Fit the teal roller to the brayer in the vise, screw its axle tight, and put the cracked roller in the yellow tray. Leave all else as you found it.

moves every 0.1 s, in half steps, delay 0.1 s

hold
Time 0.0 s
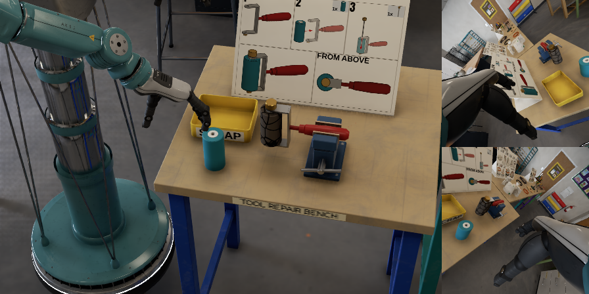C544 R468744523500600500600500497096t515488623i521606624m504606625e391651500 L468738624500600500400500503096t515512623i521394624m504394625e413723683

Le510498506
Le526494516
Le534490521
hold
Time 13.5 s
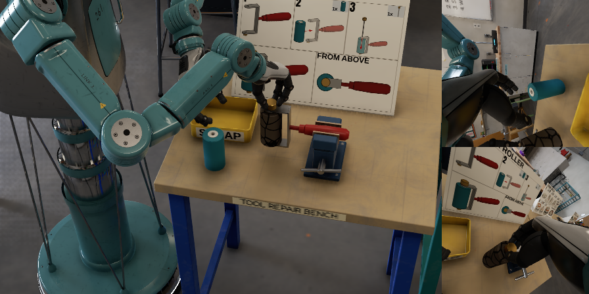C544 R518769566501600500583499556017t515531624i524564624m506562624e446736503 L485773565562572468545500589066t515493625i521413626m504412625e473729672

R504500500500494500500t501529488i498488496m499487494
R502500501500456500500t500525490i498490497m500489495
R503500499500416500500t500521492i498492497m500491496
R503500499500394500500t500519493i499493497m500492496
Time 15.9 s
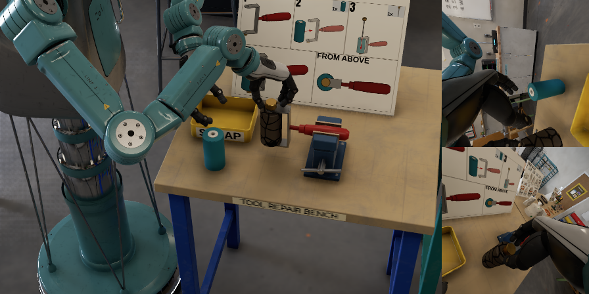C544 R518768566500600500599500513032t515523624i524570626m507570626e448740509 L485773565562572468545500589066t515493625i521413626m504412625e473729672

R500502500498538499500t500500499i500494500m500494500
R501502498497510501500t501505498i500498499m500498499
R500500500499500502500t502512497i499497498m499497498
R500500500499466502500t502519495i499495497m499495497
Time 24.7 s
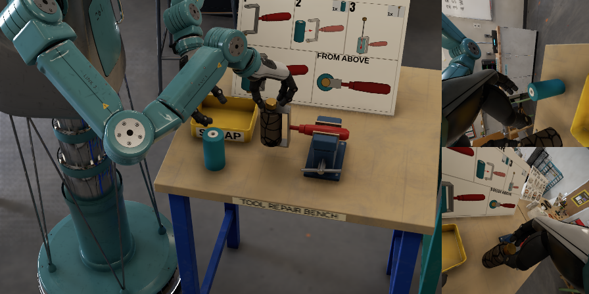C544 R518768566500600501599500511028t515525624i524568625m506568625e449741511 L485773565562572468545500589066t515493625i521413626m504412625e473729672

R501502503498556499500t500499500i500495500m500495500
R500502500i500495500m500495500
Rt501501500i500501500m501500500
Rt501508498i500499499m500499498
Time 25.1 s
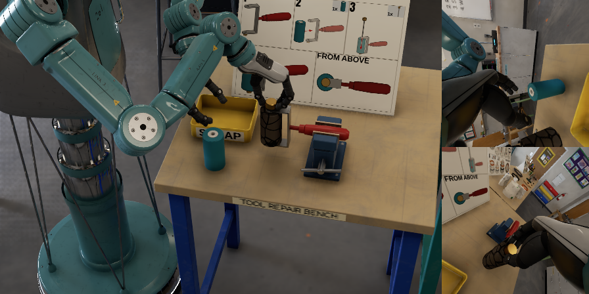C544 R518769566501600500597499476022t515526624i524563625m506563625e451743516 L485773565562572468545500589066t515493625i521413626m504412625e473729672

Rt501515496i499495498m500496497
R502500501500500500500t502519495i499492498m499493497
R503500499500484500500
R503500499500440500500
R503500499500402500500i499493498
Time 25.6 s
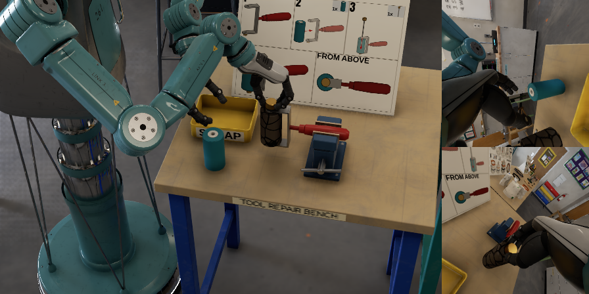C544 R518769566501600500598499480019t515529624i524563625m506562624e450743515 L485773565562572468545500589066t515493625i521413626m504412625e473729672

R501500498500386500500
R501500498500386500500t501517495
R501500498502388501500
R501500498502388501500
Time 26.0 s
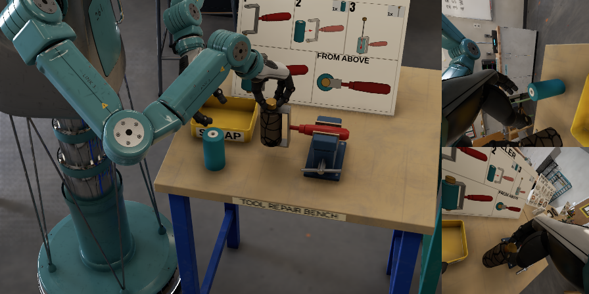C544 R518769566500600499585500553018t516529624i524563625m506562624e447736504 L485773565562572468545500589066t515493625i521413626m504412625e473729672

R503500499500388500500
R503500499501386498500
R501500498500384500500
R500502500500384500500t499515495i498491497
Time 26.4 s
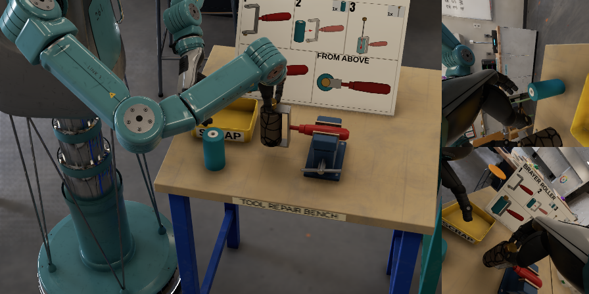C544 R518769566501600499521501598018t516530624i524564625m506562624e455730508 L485773565562572468545500589066t515493625i521413626m504412625e473729672

R500502500500384500500
R500500500500398500500t499510497i499494498m500496498
R501500498499438502500t500502500i500499500m500499500
R501500498497490501500t501500500i500501500m500501500
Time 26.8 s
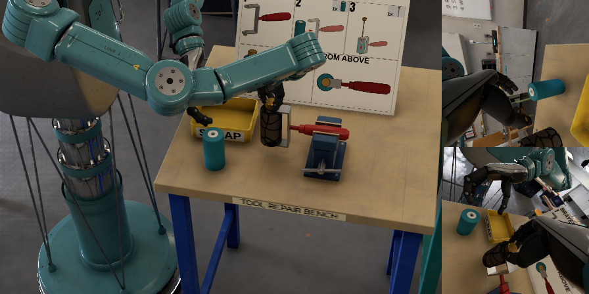C544 R518769566501600501439500580019t515530624i524564625m506563624e470720529 L485773565562572468545500589066t515493625i521413626m504412625e473729672

R501498498498550499500t501499500i500502500m500501500
R501498498500594500500t501498500i500502500m500502500
R499496497502614501500t500498500i500502500m500502500e430544399
R500496500503616499500t500495500i500505500m500505500
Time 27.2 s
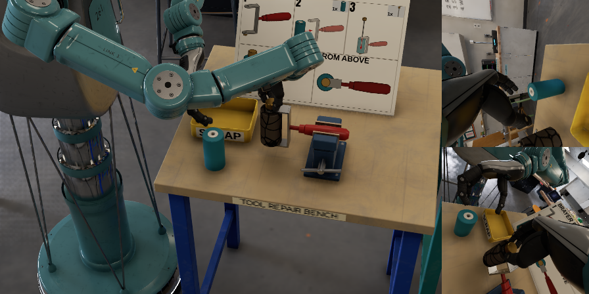C544 R518769566500600499477501597023t516528624i524567625m506565625e461727515 L485773565562572468545500589066t515493625i521413626m504412625e473729672

R499496502503614499500t499495500i500505500m501506500
R499498502503612499500i500503500
R499498502503610499500e452532471
R499500502503608499500
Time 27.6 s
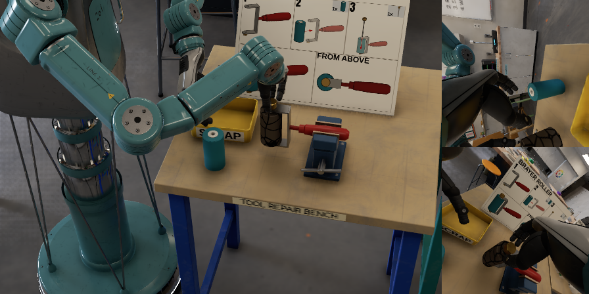C544 R518768565500600499555501583033t516523624i524572625m506571625e449733503 L485773565562572468545500589066t515493625i521413626m504412625e473729672

R499502502503612499500
R501502503501614498500t500502500i500497500m500498500e498542538
R502502501501616498500t500508500i500491500m500493500
R502502501500608500500t500502500i500497500m500497501
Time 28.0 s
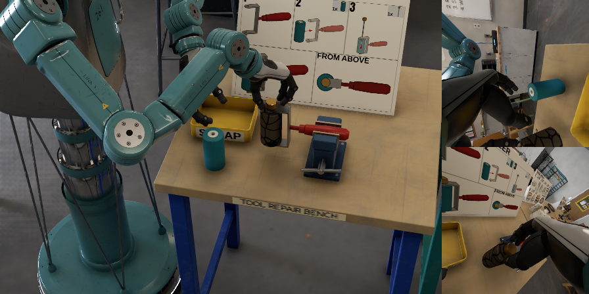C544 R518768566500600500598500517032t516524624i524570625m507571625e448741510 L485773565562572468545500589066t515493625i521413626m504412625e473729672

R499502502500570500500t500505499i499498499m500498500
Rt501511497i499497498m500498498
Rt502517495i499493498m499494497
R501502498497492501500
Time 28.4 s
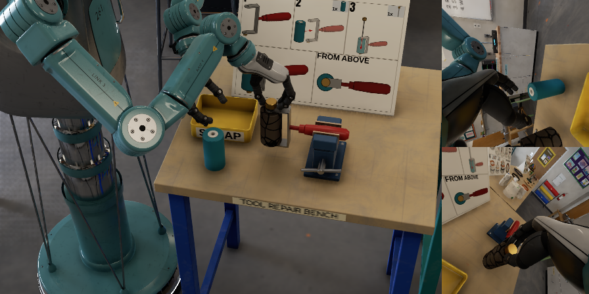C544 R518769566501600501597499476022t515528624i523565624m506566624e450744517 L485773565562572468545500589066t515493625i521413626m504412625e473729672

R504502498497454501500t501515496i499495499m500496499
R504500498499412502500t501515496i499494499
R504500498500390500500
R504500498500384500500
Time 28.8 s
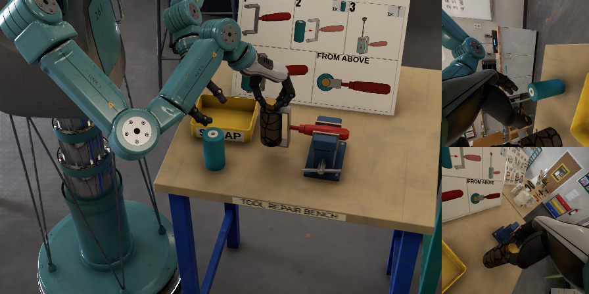C544 R518769566500600499598500517019t516530623i523564625m506564623e447740507 L485773565562572468545500589066t515493625i521413626m504412625e473729672

R504502498500386500500
R504502498502388501500
R504500498502388501500
R504502500502386501500
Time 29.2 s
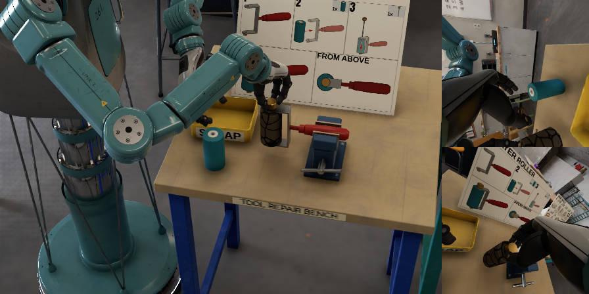C544 R518769566500600499555501584019t516531623i523564625m506564623e451732505 L485773565562572468545500589066t515493625i521413626m504412625e473729672

R504502500501384498500
R502500501501388498500t499511497i499494498
R502500501502424501500t499504499i500498500m500499500
R502500501502472501500t500499500i500501500m500501500
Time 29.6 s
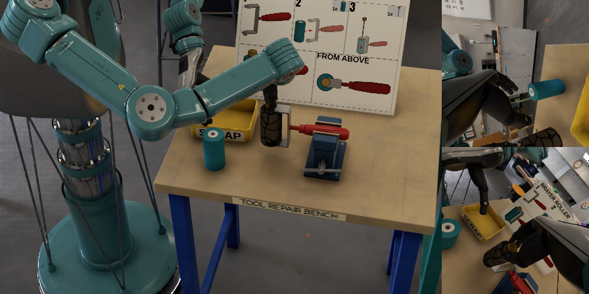C544 R518769566501600500480500598019t517531623i523565625m506565624e462727517 L485773565562572468545500589066t515493625i521413626m504412625e473729672

R502500501500532500500t500499500
R500498500498582499500t500498500i500502500m500502500
R500496500500606500500t500498500i500502500m500503500
R500494500503610499500t500497500i500503500
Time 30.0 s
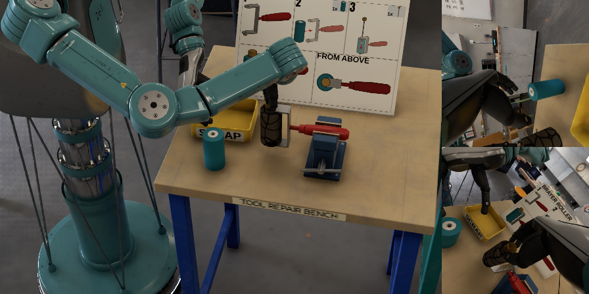C544 R518769566500600499502501600023t517529624i524567625m506566624e458729512 L485773565562572468545500589066t515493625i521413626m504412625e473729672

R499496502503610499500t500497500m500501500
R499500502503610499500t499497500i500502500m500502501e462536486
R499502502503612499500t499497500m500502501
R500502500502614501500t499499500i500499500m500502501
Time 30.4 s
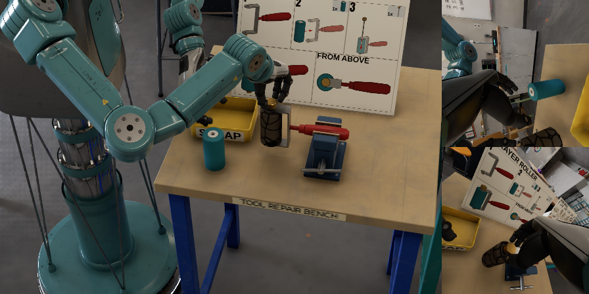C544 R518768566500600499573500568029t516525624i524570625m506568624e448735503 L485773565562572468545500589066t515493625i521413626m504412625e473729672

R502502501500616500500t499503501i500495500m500495501
R502504501500614500500t499508501m500491501
R500504500500584500500t500504500i500496500m500496500
R500502500500538500500t500499500i500495500m500495500
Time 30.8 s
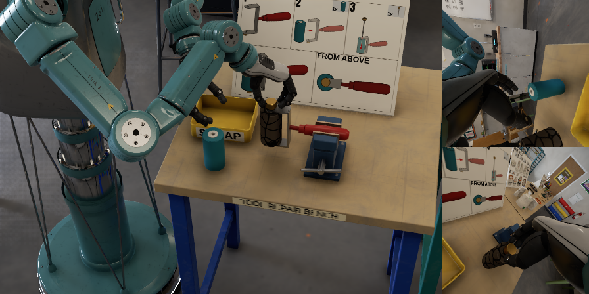C544 R518768566501600501599500485023t514527625i524566625m506564626e450744516 L485773565562572468545500589066t515493625i521413626m504412625e473729672

Rm500499499
R501502498497502501500t501507499i500499500m500497499
Rt502515497i499498499m500495498
Rt502521494i499495498m500492497
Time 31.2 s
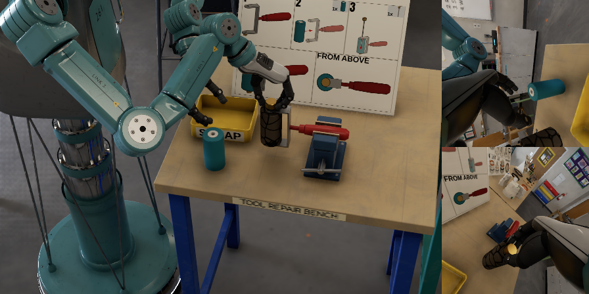C544 R518769566501600500597499476021t515527625i524563625m506562625e450744517 L485773565562572468545500589066t515493625i521413626m504412625e473729672

R500502500500486500500i499493498
R503502499500444500500t502520494i499492497m499491496
R503502499499404502500t501519494
R500502500499388502500i499493498
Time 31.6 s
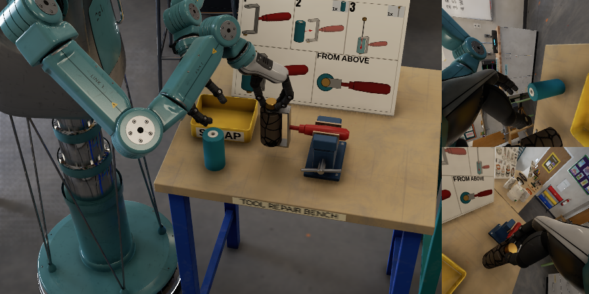C544 R518769566501600500600499501018t515529624i524563625m506561625e448741510 L485773565562572468545500589066t515493625i521413626m504412625e473729672

R501502498500386500500m500492497
R501500498502386501500
R501500498502388501500
R501502498500388500500
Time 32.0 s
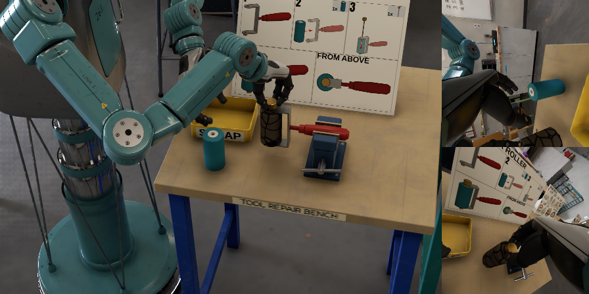C544 R518769566500600499574501567018t515529624i524563625m506562625e448735504 L485773565562572468545500589066t515493625i521413626m504412625e473729673

R501502498501386498500
R501502498500384500500
R501502498500384500500
R501502498500382500500
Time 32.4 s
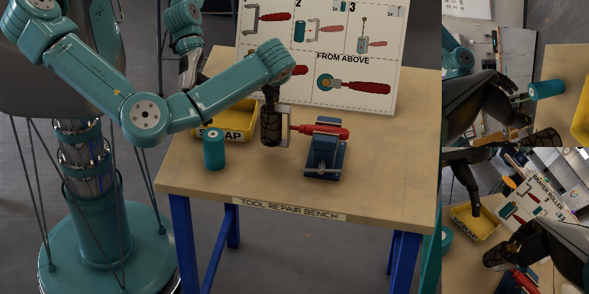C544 R518769566501600500492500600018t516530624i524564625m506562625e461728516 L485773565562572468545500589066t515493625i521413626m504412625e473729672

R501500498499394502500t500512497i499494498m500493498
R501500498499434502500t500503499i500498499m500498499
R501500498498484499500t500499500i500501500m500501500
R499500497498544499500t500499500i500501500
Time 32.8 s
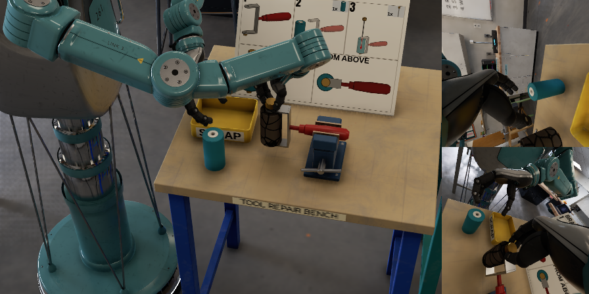C544 R518769566500600501437499578020t516529624i524565625m506563625e470721529 L485773566562572468545500589066t515493625i521413626m504412625e473729672

R499498497500590500500t500498500i500502500m500501500
R501496498502612501500t500498500i500502500m500502500
R501496498502616501500t500494500i500506500m500506499e428536411
R500496500503616499500i499506500m500507499
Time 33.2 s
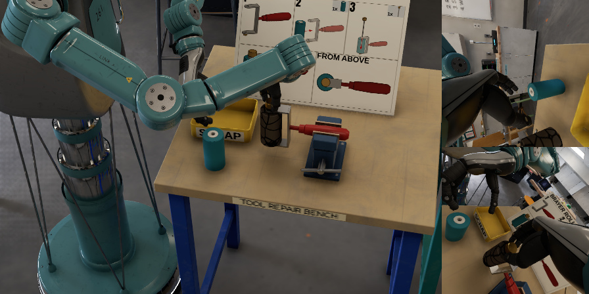C544 R518768565500600499495501600025t516527624i524567625m506566625e457730511 L485773565562572468545500589066t515493625i521413626m504412625e473729672

R497498501503616499500i499503500m500505500
R498498503503614499500
R498500503503612499500i500499500
R501502503503612499500
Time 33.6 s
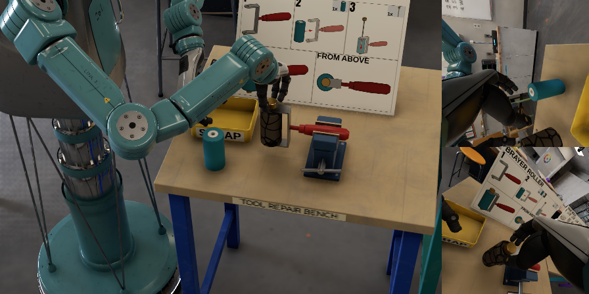C544 R518768566500600499570501571034t516522624i523572625m506572625e448734503 L485773565562572468545500589066t515493625i521413626m504412625e473729672

R500502500503614499500t499503500i500498500m500498500
R502502501501614498500t499509500i500492500m500492500
R502502501501608498500t500501500i500499500m500499500
R499502502500570500500t501507499i500497499m500497499
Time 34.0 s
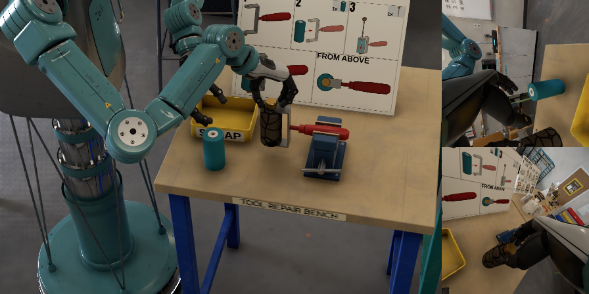C544 R518769566500600501600500497026t515526624i524567625m507567625e450741513 L485773565562572468545500589066t515493625i521413626m504412625e473729672

R500502500498528499500t502512497i499496499m500496498
R501502498t502518495i499491498m499491497
R501500498499492502500
R503500499499454502500t501516495i500493498
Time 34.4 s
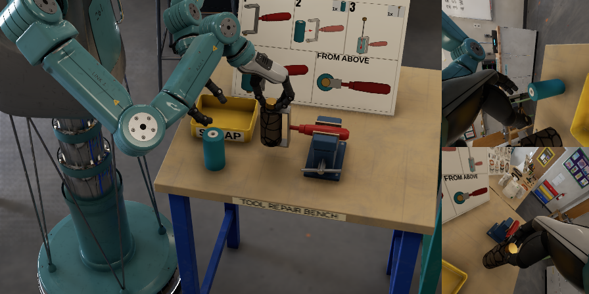C544 R518769566501600500597499476019t516529624i523564625m506564623e450742515 L485773565562572468545500589066t515493625i521413626m504412625e473729672

R503500499499412502500
R503500499500388500500t501516495
R504500498500384500500
R504500498501386498500
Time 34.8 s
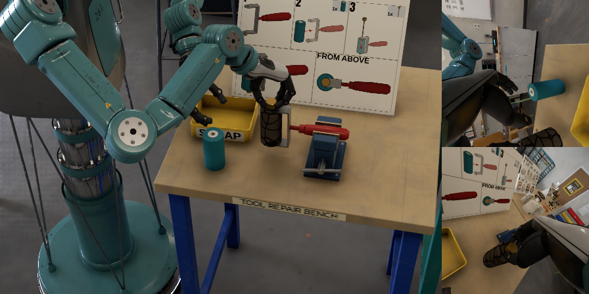C544 R518769566500600499596500528018t516530623i524563624m506563623e447738506 L485773565562572468545500589066t515493625i521413626m504412625e473729672

R503500499501388498500
R503500499502390501500
R503500499502390501500
R503500499500388500500
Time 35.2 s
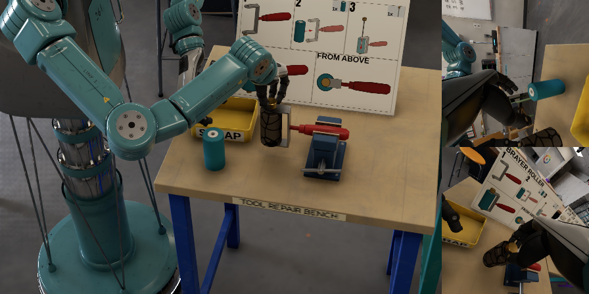C544 R518769566500600499538501593018t516530623i524564625m506563623e453730506 L485773565562572468545500589066t515493625i521413626m504412625e473729672

R503500499500384500500
R502500501500382500500
R502500501500386500500t499512497
R502500501502420501500t500505499i499497500m500498500
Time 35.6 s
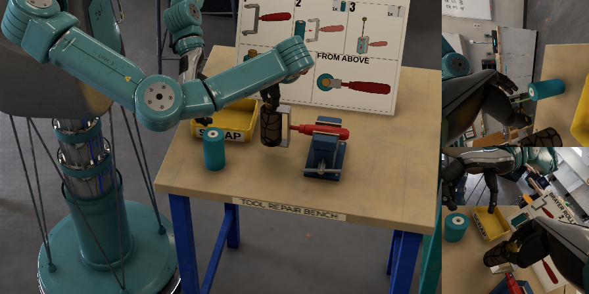C544 R518769566501600500457501590018t516531623i524564625m506564624e468722524 L485773565562572468545500589066t515493625i521413626m504412625e473729672

Rt500499500i500501500m500501500
R500500500500528500500t500499500i500501500
R500498500498580499500t500498500i500502500m500502500
R501496498500608500500t500498500i500502500m500502500
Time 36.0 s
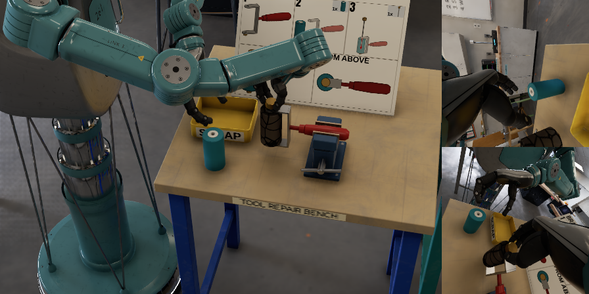C544 R518769566500600500451501587022t516529624i524566625m506565624e466724522 L485773566562572468545500589066t515493625i521413626m504412625e473729672

R500494500503614499500t500497500i500503500m500503500e430536403
R500494500503614499500
R499496502503612499500t500498500
R499498502503610499500t499497500i500501500m500502501e446532465
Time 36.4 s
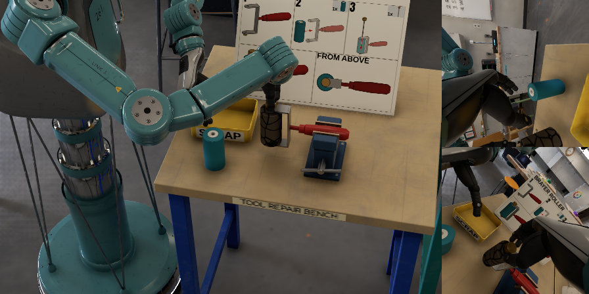C544 R518768565500600498520502598027t516527624i524569625m506568624e455729508 L485773565562572468545500589066t515493625i521413626m504412625e473729672

R499500502503608499500i500501500m501502501
R499502502503610499500t499497501i500501500m501502501
R500504500503614499500t499499501e492540528
R502504501501616498500t500505500i499495500m500495500
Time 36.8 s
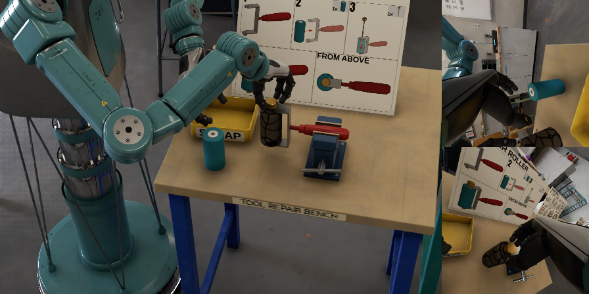C544 R518768566500600499584501554031t515524624i524570625m506570625e447735503 L485773565562572468545500589066t515493625i521413626m504412625e473729672

R502504501501616498500t500505500i499490500m500491500
R500502500500588500500t500505500i500496500m500496500
R500502500498542499500t500499500i500496500m500496500
Rt501504499i500499500m500499500
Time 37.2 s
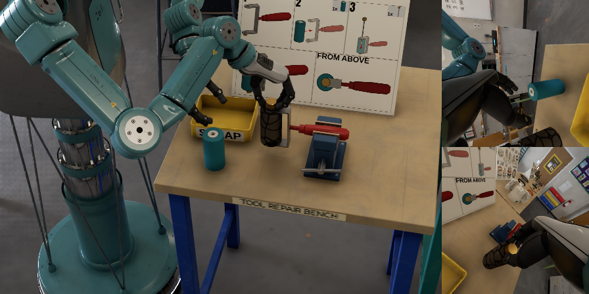C544 R518769566501600501597499477022t515526625i524564625m506564625e450744516 L485773566562572468545500589066t515493625i521413626m504412625e473729672

Rt501511497i499496499m500496498
R500500500499500502500t502518495i499493498m500494497
Rt502518495i499493497m500494497
Ri499492497m499493498
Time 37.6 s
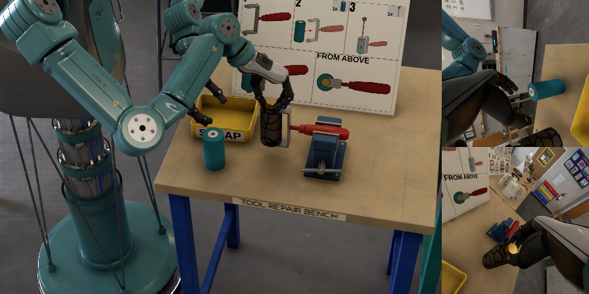C544 R518769566501600500597499476019t515528624i524563625m506562624e450744516 L485773565562572468545500589066t515493625i521413626m504412625e473729672

R502500501500490500500t502517495
R502500501500450500500
R500500500500408500500
R500500500500388500500
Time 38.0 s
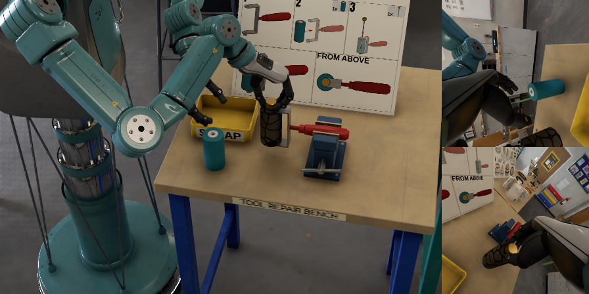C544 R518769566500600500600500499018t515528624i524562624m506561624e448741510 L485773565562572468545500589066t515493625i521413626m504412625e473729672

R500500500500384500500
R501500498500386500500
R501500498502388501500
R501500498502388501500
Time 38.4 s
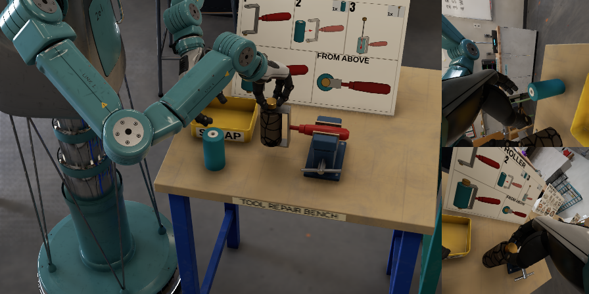C544 R518769566500600499569500573018t516529624i524563625m506561624e449733504 L485773565562572468545500589066t515493625i521413626m504412625e473729673

R501500498500386500500
R501500498500384500500t499516496i498491498
R501500498500384500500
R501502498500384500500
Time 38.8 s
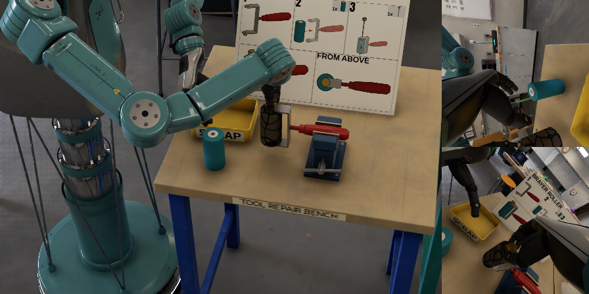C544 R518769566501600500504500600018t516530624i524564625m506561625e458729511 L485773565562572468545500589066t515493625i521413626m504412625e473729672

R501500498500392500500t499511497i499492498m500495498
R501500498500430500500t500504499i500497499m500498499
R501500498497478501500t500499500i500500499m500500499
R499500497498538499500t500498500i500501500m500501500
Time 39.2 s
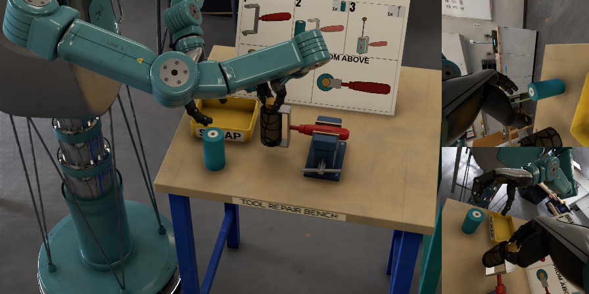C544 R518769566500600501438499579019t516530624i524564625m506562625e469721529 L485773566562572468545500589066t515493625i521413626m504412625e473729672

R499498497498586499500t500498500i500501500m500501500
R499496497500612500500t500498500i500502500m500502500e433544398
R501496498502616501500t500495500i500505500m500506500
R500496500504614500500i499506500m500507500
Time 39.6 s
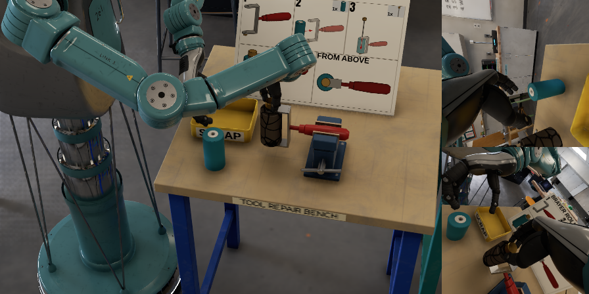C544 R518768566501600498483502598024t516527624i524567625m506565625e461727516 L485773565562572468545500589066t515493625i521413626m504412625e473729672

R499498502503612499500t499496500m501506500
R496500502503610499500i500501500m501502500e448530466
R497500501503608499500e461540490
R499500502503612499500
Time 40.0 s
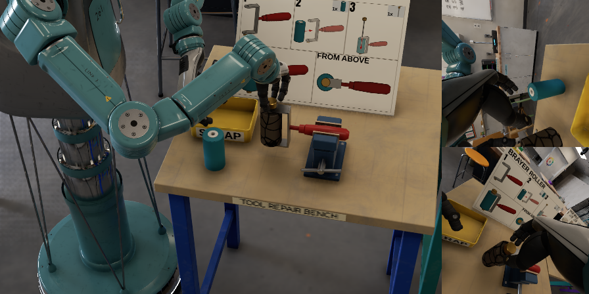C544 R518768565500600499560501580034t516523624i523572626m506572625e449732504 L485773565562572468545500589066t515493625i521413626m504412625e473729672

R502502501501614498500t500502500i500498500m500499500
R502504501501616498500t500508500i500493500m500494500
R502504501501612498500t500505500i500494500m500495500
R499504502500578500500t500506499i500497499m500497499
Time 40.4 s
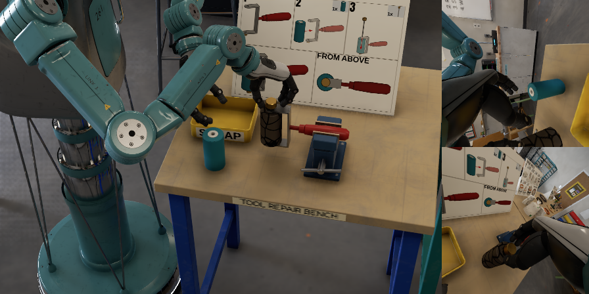C544 R518768566500600500599500511030t515525624i524569626m506570625e448741509 L485773565562572468545500589066t515493625i521413626m504412625e473729672

R499502502498534499500t501511497i499496498m500497498
R500502500497508501500t502517495i499494498m500494498
R501500498499498502500
R503500499499462502500t502516496i499494499m499495499
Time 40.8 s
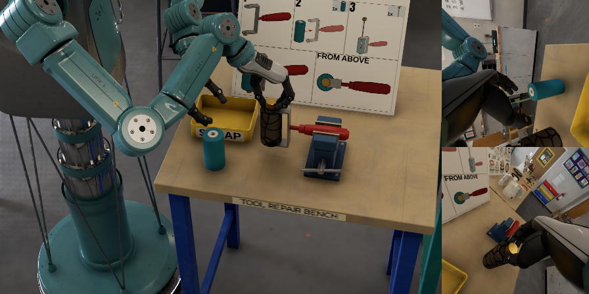C544 R518769566501600500597499476020t515529624i523564624m507564623e450744517 L485773565562572468545500589066t515493625i521413626m504412625e473729672

R503500499499418502500i499493499
R503500499500392500500t502517495
R504502498500384500500
R503502499500384500500t501516495i499493498
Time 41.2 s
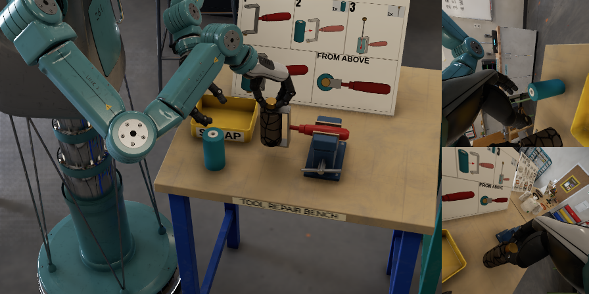C544 R518769566500600500597500523019t515530624i523564625m506563624e447740508 L485773565562572468545500589066t515493625i521413626m504412625e473729672

R503500499500388500500
R504500498500388500500
R503502499500386500500
R503502499502384501500
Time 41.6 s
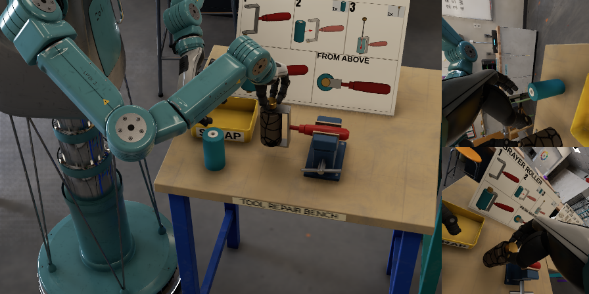C544 R518769566500600499541501591018t516530624i523564625m505563624e453731507 L485773565562572468545500589066t515493625i521413626m504412625e473729672

R503500499502382501500t499515495m501495498
R502500501500382500500
R502502501500384500500t499513496
R502500501500416500500t500506498i500497499m500498499
